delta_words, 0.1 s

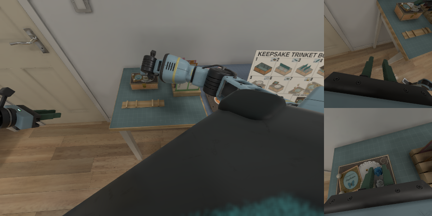R -67 462 625, -4 73 68, 100 0 5, 23. L -469 416 285, 30 73 61, 90 0 -44, 27. Base. Head -34 53. Camera 536, 0 80 60, 100 0 0

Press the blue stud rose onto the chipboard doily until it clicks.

R down 2 near 1 tipaway 0 close 23 L down 1 B500500500
